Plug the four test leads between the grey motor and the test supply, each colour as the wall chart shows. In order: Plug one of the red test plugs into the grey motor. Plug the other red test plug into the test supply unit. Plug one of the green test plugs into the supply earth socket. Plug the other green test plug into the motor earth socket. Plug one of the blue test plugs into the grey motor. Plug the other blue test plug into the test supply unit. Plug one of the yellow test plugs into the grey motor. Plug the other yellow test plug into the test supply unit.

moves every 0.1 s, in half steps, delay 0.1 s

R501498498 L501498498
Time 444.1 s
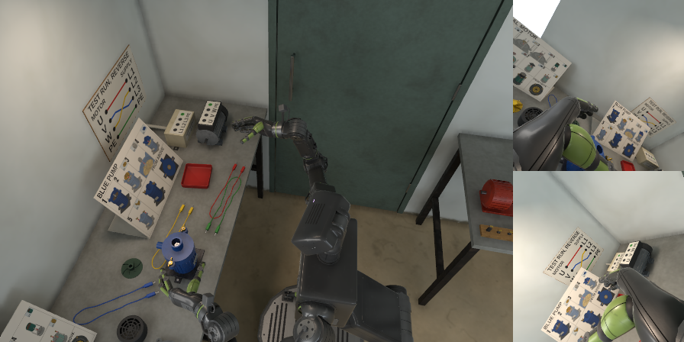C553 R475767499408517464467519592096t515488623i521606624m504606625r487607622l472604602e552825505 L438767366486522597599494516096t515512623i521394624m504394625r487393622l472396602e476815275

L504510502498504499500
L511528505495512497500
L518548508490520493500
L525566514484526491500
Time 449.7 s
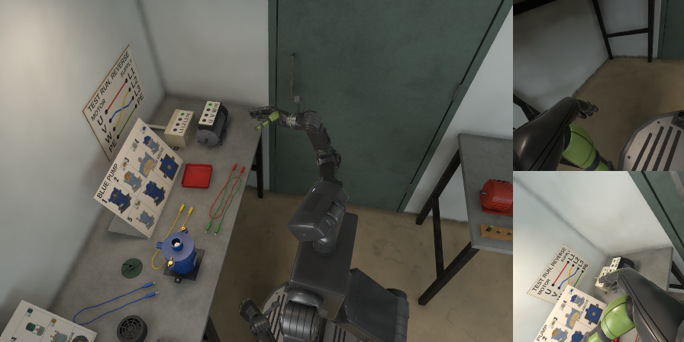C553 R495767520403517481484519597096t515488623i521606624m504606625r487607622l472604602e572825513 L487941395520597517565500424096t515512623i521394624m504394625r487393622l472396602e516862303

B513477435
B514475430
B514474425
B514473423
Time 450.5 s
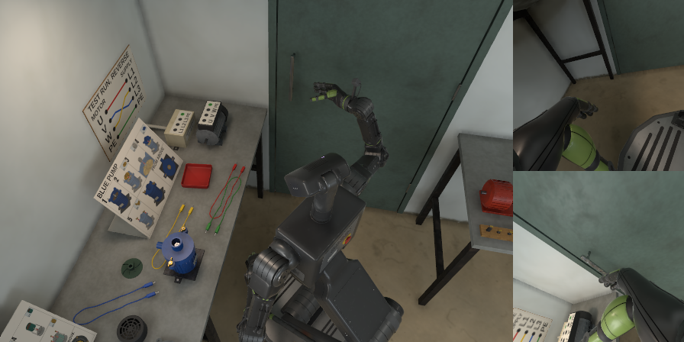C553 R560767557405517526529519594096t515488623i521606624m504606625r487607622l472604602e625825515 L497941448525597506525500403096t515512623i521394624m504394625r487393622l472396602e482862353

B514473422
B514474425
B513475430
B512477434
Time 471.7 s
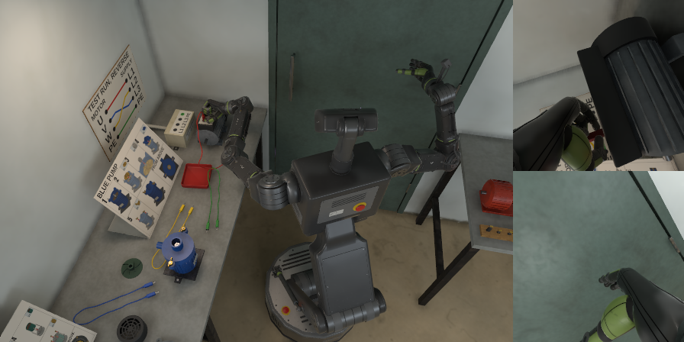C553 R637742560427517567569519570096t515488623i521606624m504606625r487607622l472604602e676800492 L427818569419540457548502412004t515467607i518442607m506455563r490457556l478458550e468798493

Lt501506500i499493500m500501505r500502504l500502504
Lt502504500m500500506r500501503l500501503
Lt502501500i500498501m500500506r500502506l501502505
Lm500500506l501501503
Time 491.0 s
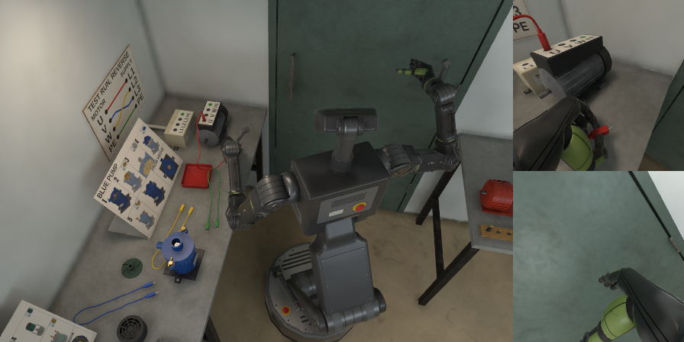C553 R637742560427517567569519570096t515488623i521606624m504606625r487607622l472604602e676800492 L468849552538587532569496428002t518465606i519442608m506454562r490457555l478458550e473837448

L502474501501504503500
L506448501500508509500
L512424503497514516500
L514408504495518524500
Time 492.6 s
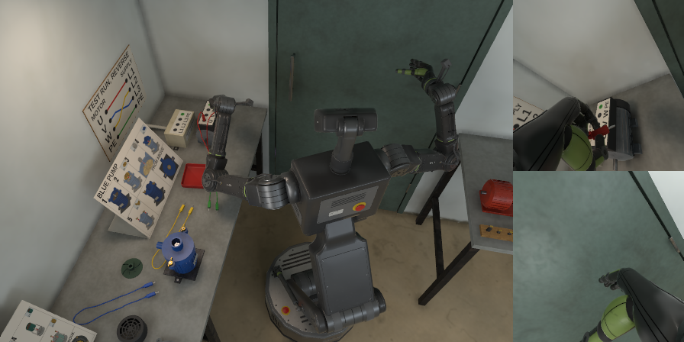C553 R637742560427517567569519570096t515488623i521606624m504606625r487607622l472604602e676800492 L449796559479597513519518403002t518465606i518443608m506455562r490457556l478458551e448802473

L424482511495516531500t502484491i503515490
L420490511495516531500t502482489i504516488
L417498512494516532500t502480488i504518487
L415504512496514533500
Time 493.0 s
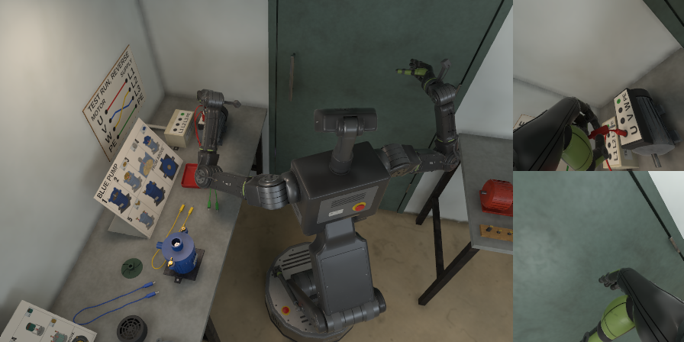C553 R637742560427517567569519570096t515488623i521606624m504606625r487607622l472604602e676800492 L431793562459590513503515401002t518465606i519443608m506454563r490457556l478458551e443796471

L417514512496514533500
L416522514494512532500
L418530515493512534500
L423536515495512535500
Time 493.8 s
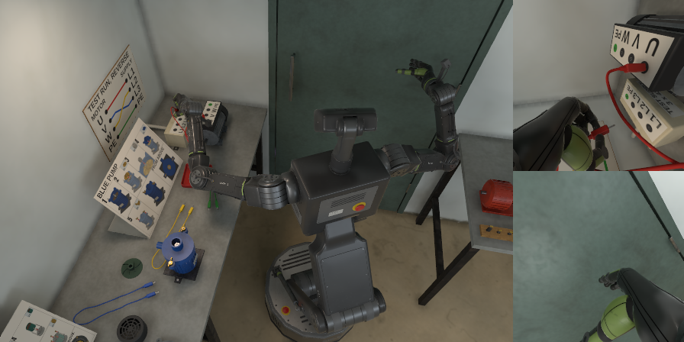C553 R636742560427517567569519570096t515488623i521606624m504606625r487607622l472604602e676800492 L395807569422561516480501402002t518465606i519443608m506454563r490457556l478458551e441796467

L476540509498506519500t502479487i504519487
L487528505499504513500t501483490i503516490m500500499
L495514502t500487493i502512493r500499499l500500499
L498504499501500503500t500490495i501510495r500500499
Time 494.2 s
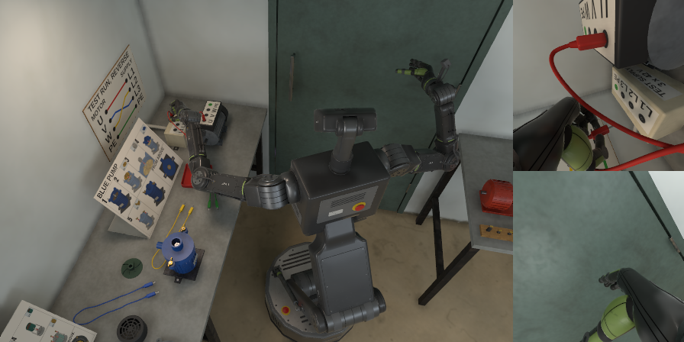C553 R636742560427517567569519570096t515488623i521606624m504606625r487607622l472604602e676800492 L390815571416551518477496403001t518465606i519443608m506454562r490457556l478458551e443798467

hold
Ll501500501
hold
hold
hold
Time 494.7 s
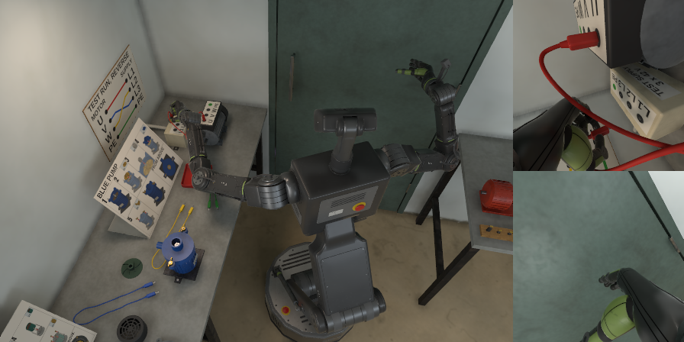C553 R636742560427517567569519570096t515488623i521606624m504606625r487607622l472604602e676800492 L390815571415550518477496403002t518465606i518443608m506455562r490457555l478458550e443798467

L502496496
hold
hold
hold
L498512495503500503500
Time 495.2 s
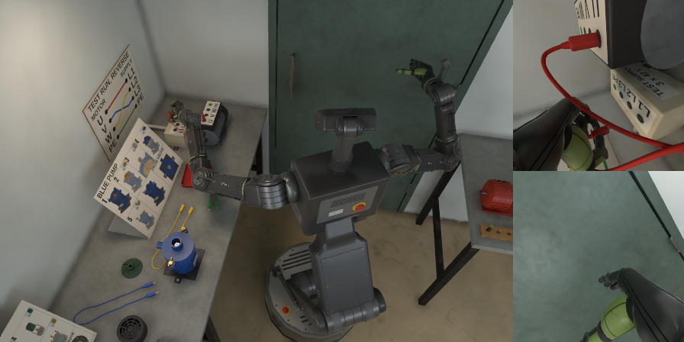C553 R636742560427517567569519570096t515488623i521606624m504606625r487607622l472604602e676800492 L390815571415550518477496403002t518465606i518443608m506455562r490457555l478458550e443798467

L497526492508500506500
L498536490510498507500
L499536493510498507500
L500530496
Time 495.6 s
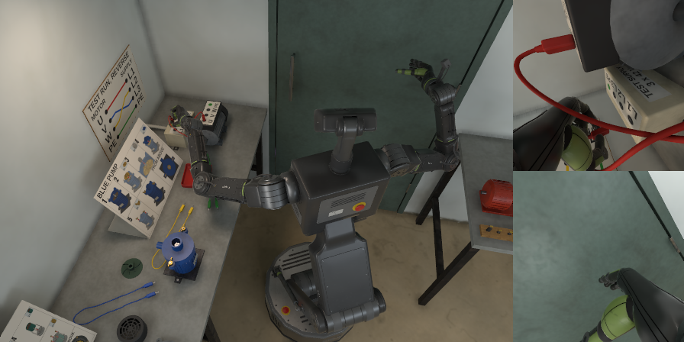C553 R636742559427517567569519570096t515488623i521606624m504606625r487607622l472604602e676800492 L390822570413545520478501403002t518465606i518443608m506455562r490457555l478458550e444804464

L500520496
L501508498
hold
hold
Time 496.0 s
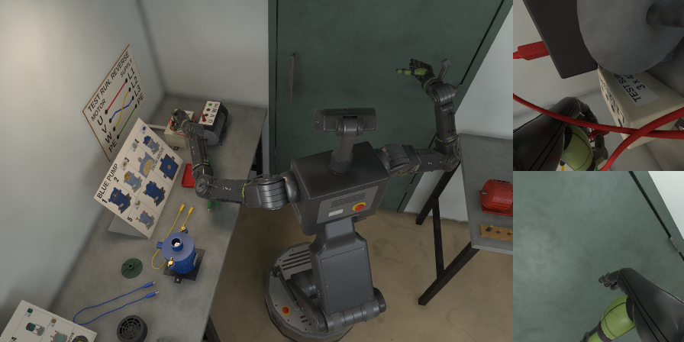C553 R636742560427517567569519570096t515488623i521606624m504606625r487607622l472604602e676800492 L390825570413544521478502403002t518465606i518443608m506455562r490457555l478458550e445805464

L499498497
hold
L501496498493504492500
L501494498487508485500
L498494499484510482500t501489494i502511493m500500501r500500501
L500498500482510481500t501489495i502510494
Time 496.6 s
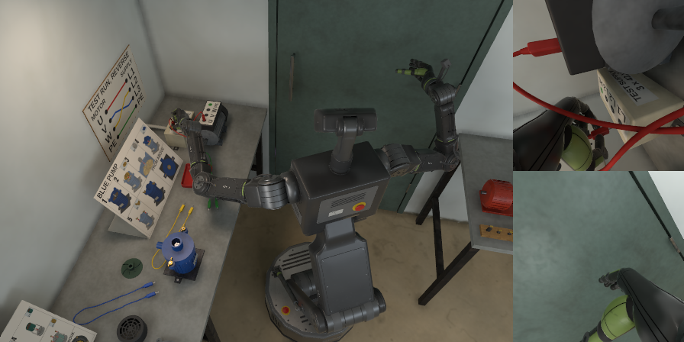C553 R636742560427517567569519570096t515488623i521606624m504606625r487607622l472604602e676800492 L390825570418553520473496404002t518465606i518443608m506455562r490457555l478458551e442800465

L500498500485510484500t501487494i502512493
L501498498489508486500t501488494
L501498498490506489500t501490494i502510494
L501500498493504492500
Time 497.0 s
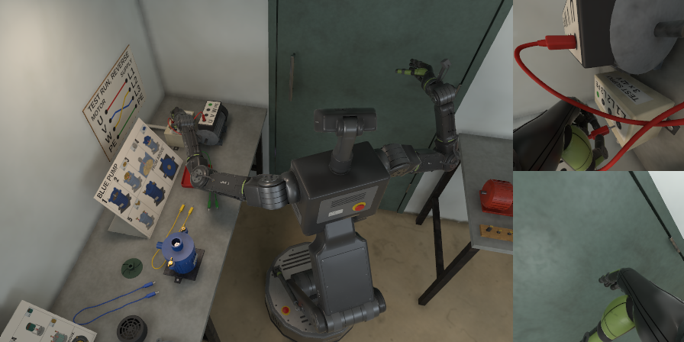C553 R636742560427517567569519570096t515488623i521606624m504606625r487607622l472604602e676800492 L390826570425564519467489406002t518465607i518443608m506455563r490457556l478458551e442795468

hold
hold
hold
L501496498507496508500
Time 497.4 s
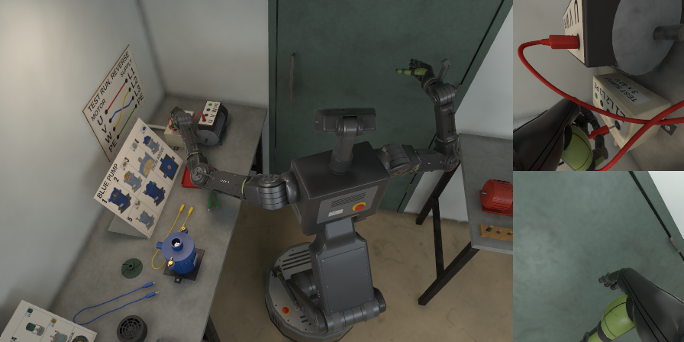C553 R636742560427517567569519570096t515488623i521606624m504606625r487607622l472604602e676800492 L390826570426565519466488407002t518465606i518443608m506455563r490457556l478458551e442794469

L501496498514492513500
L499500497514490513500
L499502497512492512500
L503502499510494511500
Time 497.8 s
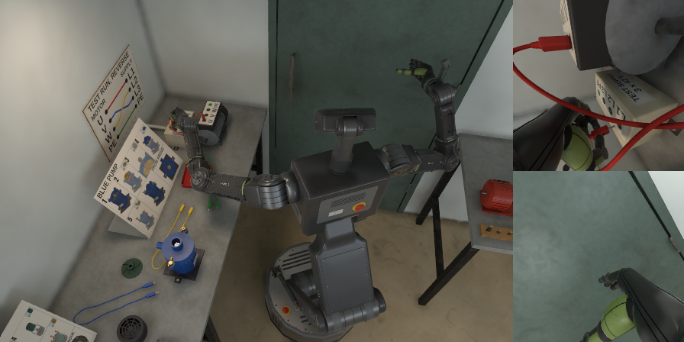C553 R636742559427517567569519570096t515488623i521606624m504606625r487607622l472604602e676800492 L390826570419556520473495404002t518465606i518443608m506455563r490457556l478458551e442799466

L503500499507496508500
L501500498
hold
hold
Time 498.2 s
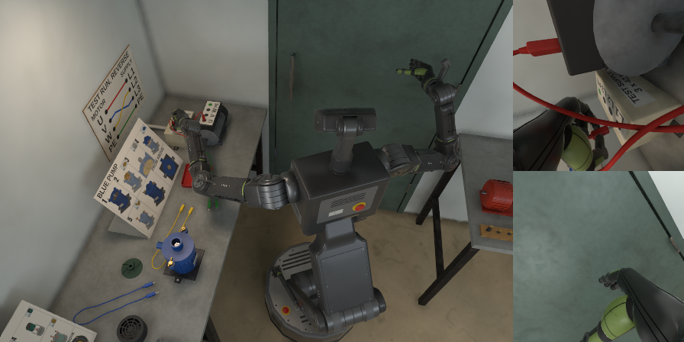C553 R636742560427517567569519570096t515488623i521606624m504606625r487607622l472604602e676800492 L390826570417553520475497403002t518465606i518443608m506455563r490457556l478458551e443801465

L498502499501500503500
L498506499502500505500
L501506498
L501504498
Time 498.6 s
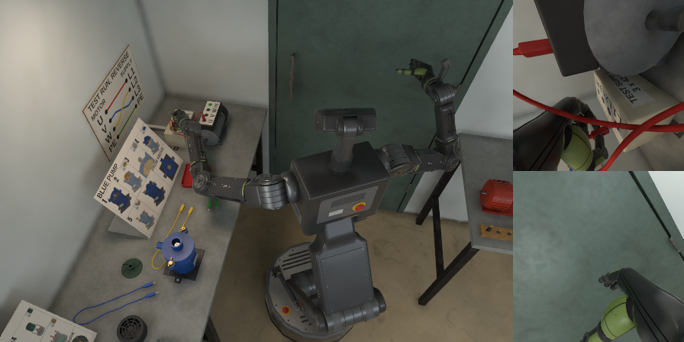C553 R636742560427517567569519570096t515488623i521606624m504606625r487607622l472604602e676800492 L390827570416550520475497403002t518465606i518443608m506455563r490457556l478458551e443802465

L499504497
L499506497
L500508496
L500510496t501487494i502512493
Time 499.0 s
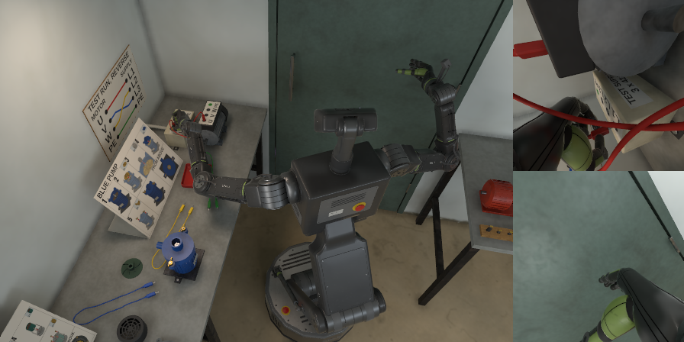C553 R637742559427517567569519570096t515488623i521606624m504606625r487607622l472604602e676800492 L390828570416550521474497403002t517465606i518443608m506455563r490457556l478458551e443802465

L499512497499500497500t502485492i503514491
L499514497t502484491i503516490
Lt503482489i504518488
L498514495t504480488i504519487
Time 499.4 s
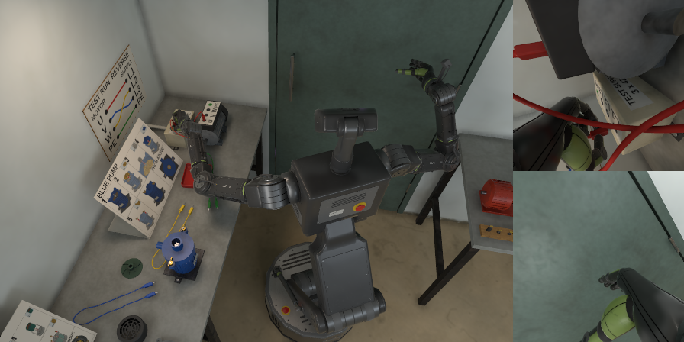C553 R637742559427517567569519570096t515488623i521606624m504606625r487607622l472604602e676800492 L390828571417551521474498403001t516465606i519442608m506454563r490457556l478458551e444802465

Lt505479488i504520486
hold
Lt504479487
hold
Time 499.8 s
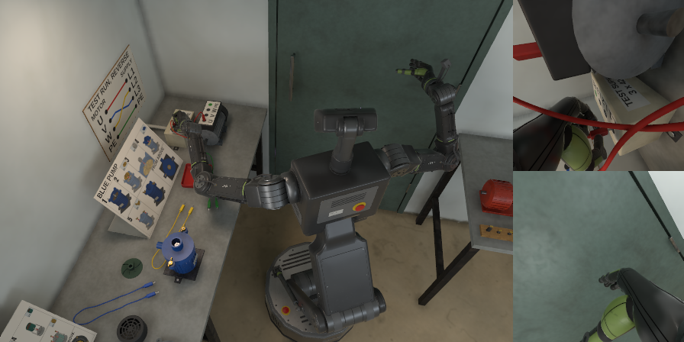C553 R637742560427517567569519570096t515488623i521606624m504606625r487607622l472604602e676800492 L390829571417551521474498403001t516465606i518442609m506454563r490457556l478458551e444802465

hold
L497510497
L497514497
L498516495
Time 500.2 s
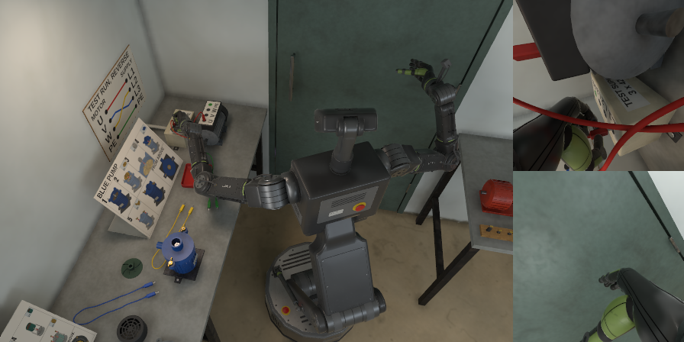C553 R637742560427517567569519570096t515488623i521606624m504606625r487607622l472604602e676800492 L390830571417551521474498403001t516465606i518442609m506454563r490457556l478458551e444803465

L498516495
L498520495
L496524494
L496526494
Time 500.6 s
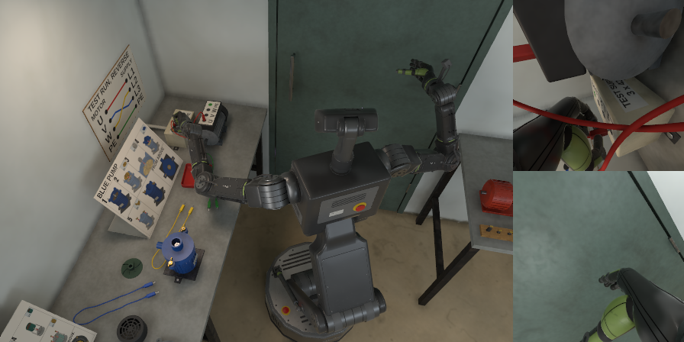C553 R637742559427517567569519570096t515488623i521606624m504606625r487607622l472604602e676800492 L390831571416550522474499403001t515464606i518442609m506454563r490457556l478458551e444803465

L496528494
L496528494
L498528495
L497528497
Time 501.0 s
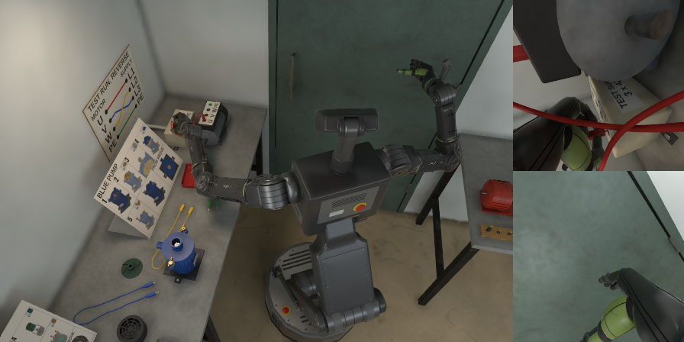C553 R637742559427517567569519570096t515488623i521606624m504606625r487607622l472604602e676800492 L390832571416550522474499403001t514464606i518442609m506454563r490457556l478458551e445804465

L497528497
hold
hold
hold
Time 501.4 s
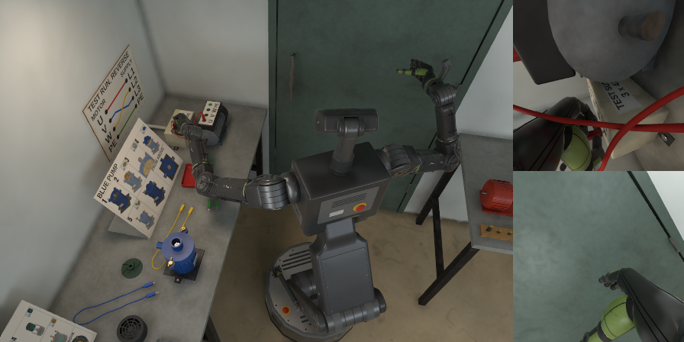C553 R637742559427517567569519570096t515488623i521606624m504606625r487607622l472604602e676800492 L390833571416551522474499403001t513464606i518442609m506454563r490457556l478458551e445804466

hold
hold
L498510495
L498506495500498500500
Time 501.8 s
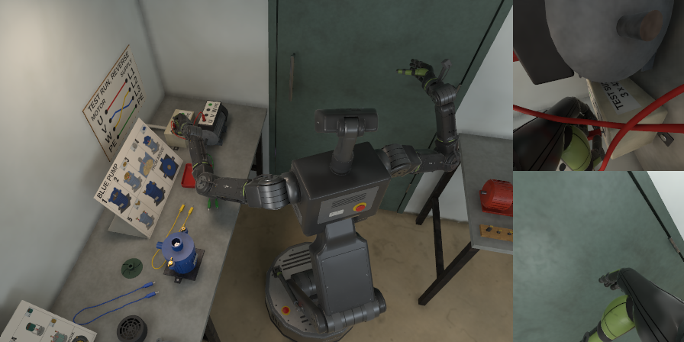C553 R637742559427517567569519570096t515488623i521606624m504606625r487607622l472604602e676800492 L390833570417551521474498403001t514464606i518442609m506454563r490457556l478458551e445804466

L497506497t505485491i503515489m500501502r500501502l500501501
Lt504495497i501505495m500502507r500501503l501502505
L497506497t503502500i499497499m500500508r500502508l501502507
Lt503503501i499496500m500501508r500502507l501502506
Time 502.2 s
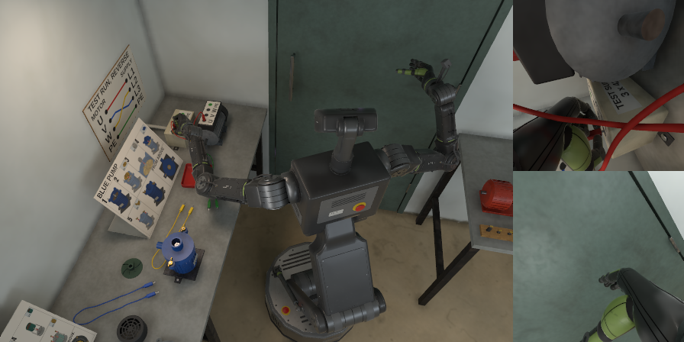C553 R637742559427517567569519570096t515488623i521606624m504606625r487607622l472604602e676800492 L390834570416550521475499403001t516465605i518441608m506456569r490458560l479460555e445804465

Lt503503501i500496500m500500506l500501504
Lt502503501i500499500m500500505r500500502
Lr500500502l500500501
L499496497
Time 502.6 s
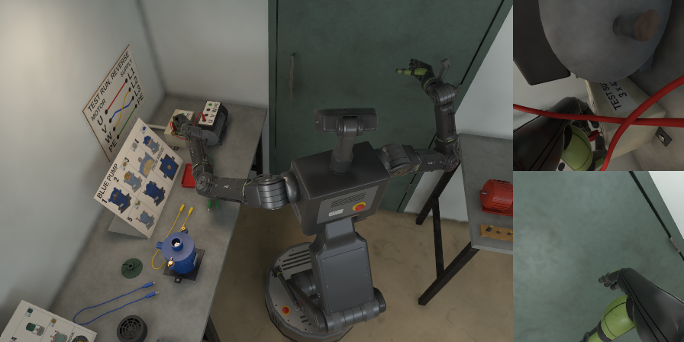C553 R637742560427517567569519570096t515488623i521606624m504606625r487607622l472604602e676800492 L390834570416551521475498403006t518468607i518438608m506456575r490459565l479461559e445804465

L497488497500498500500
L495478497502496501500
L494474499502496501500t500499500
L493474501502496501500t499495500i500505500m500500499
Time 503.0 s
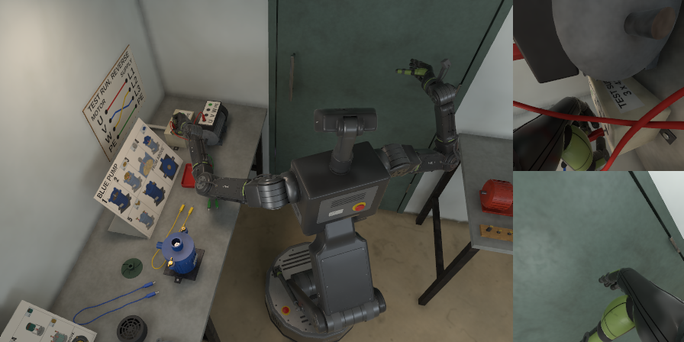C553 R637742560427517567569519570096t515488623i521606624m504606625r487607622l472604602e676800492 L390831570416550519477499403006t518469607i518438608m506456575r490460566l479461560e445804466

L493472501502496501500
L497476501501496498500i500505500
L500482500t500498498i501504498
L500494500t501490493i502511493m500500497r500500497l500500498
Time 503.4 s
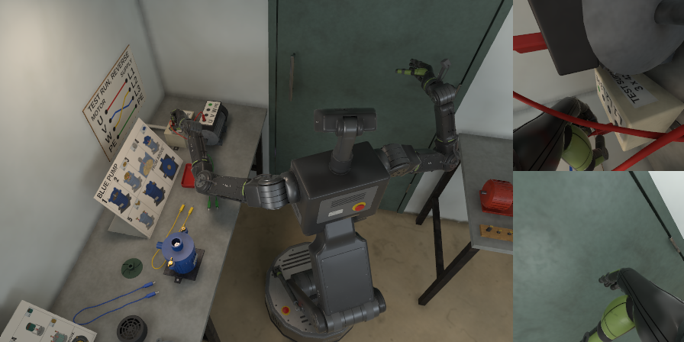C553 R636742560427517567569519570096t515488623i521606624m504606625r487607622l472604602e676800492 L389826571415550517480499402002t518466607i518442609m506456574r490460566l479461560e445802467

L499504497t502482488i504517488l501500497
L501512498t502480487i504519487m500500497r500500497
L502520496500498500500t502480488i504518488m500500497r500500497l501499497
L502528496m500500497r500500497
